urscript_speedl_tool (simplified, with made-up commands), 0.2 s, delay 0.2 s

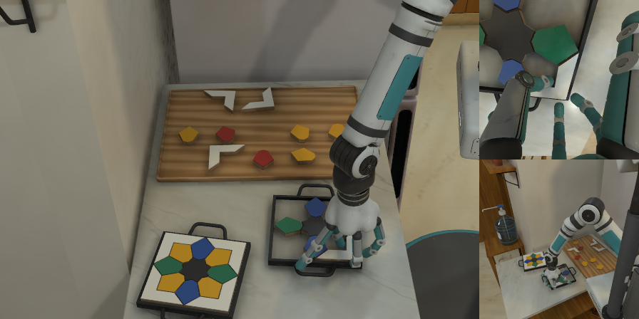R 179 1100 939, 4 100 -3, 64 -5 -76, 40, tips 0 -28 147, 112 -36 130, 17 22 146, -17 23 147, -108 -35 134. Base. Camera 1138, -3 67 74, 100 4 0

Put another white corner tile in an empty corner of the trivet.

speedl(in_tool([0.050, -0.108, -0.060, 0.00, 0.00, -0.04]), a=5)
rq_move(189)
set_thumb([0.000, -0.004, -0.005])
set_index([0.000, 0.000, 0.000])
set_middle([0.000, 0.000, 0.000])
set_ring([0.000, 0.000, 0.000])
set_little([0.000, 0.000, 0.000])
set_base([0.000, 0.000, 0.00])
